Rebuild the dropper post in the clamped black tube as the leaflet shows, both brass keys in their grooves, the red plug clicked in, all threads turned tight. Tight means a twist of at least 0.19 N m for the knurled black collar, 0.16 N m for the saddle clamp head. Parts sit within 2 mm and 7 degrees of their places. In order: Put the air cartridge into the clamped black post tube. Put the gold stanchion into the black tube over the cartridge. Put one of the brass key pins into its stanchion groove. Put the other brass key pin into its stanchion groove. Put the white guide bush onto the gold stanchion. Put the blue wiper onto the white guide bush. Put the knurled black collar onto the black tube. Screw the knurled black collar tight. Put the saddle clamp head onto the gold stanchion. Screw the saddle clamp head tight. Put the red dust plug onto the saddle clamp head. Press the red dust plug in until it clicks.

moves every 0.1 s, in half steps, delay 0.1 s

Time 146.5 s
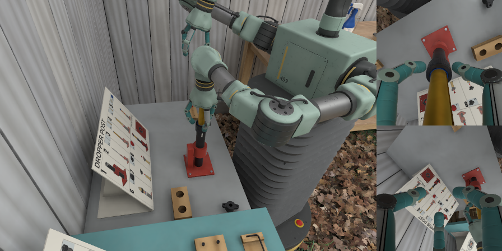C541 R503597466471595492556511418050t500467646i529516646m471516646e507568533 L515640413500600500524500403049t500532646i529484647m472484647e552588354

hold
Lt500495500i495503500m505503500
hold
Lm505503500
Lt500501500i495503500m502501500
Lt500496499i494503498m507504498
Lt500490497i488507495m513507495
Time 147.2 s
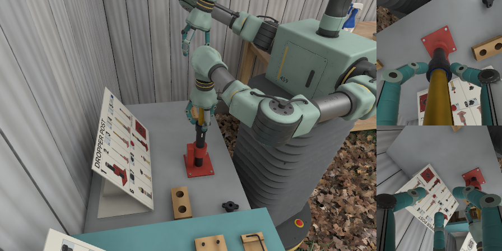C541 R503597466471595492556511418050t500467646i529516646m471516646e507568533 L515640414500600500524500403041t500529647i524486647m475486647e552588354

Lt500485495i483510492m518510492
hold
L504500498500512500500t500487495
L503502499500536500500
L503502499500570500500
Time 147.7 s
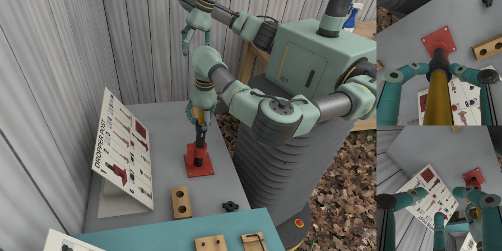C541 R503597466471595492556511418050t500467646i529516646m471516646e507568533 L515640413500600500521500402038t500527646i523486647m476487647e552588354

L503502499500606500500e501484498
L503502499500630500500
L503502499500646500500
L503502499500650500500
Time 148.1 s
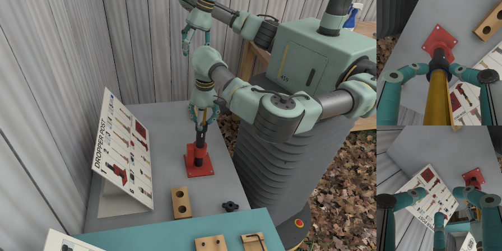C541 R503597466471595492556511418050t500467646i529516646m471516646e507568533 L515640413500600500467500405038t500527646i523486647m476487647e552585354

L504502498500652500500
L504502498500652500500
L504502498500652500500
L504502498500654500500
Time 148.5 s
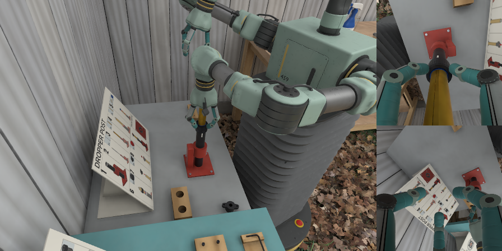C541 R503597466471595492556511418050t500467646i529516646m471516646e507568533 L515640413500600500409500459038t500527646i523486647m476487647e552579354

L504500498500654500500e502476508
L504502498500654500500t500488495i485511492m518508492
L503502499500652500500
L504500498500652500500
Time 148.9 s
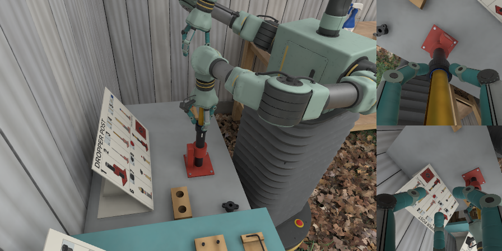C541 R504597467471595492556511418050t500467646i529516646m471516646e507568533 L515640414500600500405500531038t500527646i523486646m476487647e553574354

L503500499500652500500
L503500499500652500500
L503500499500652500500
L503500499500652500500
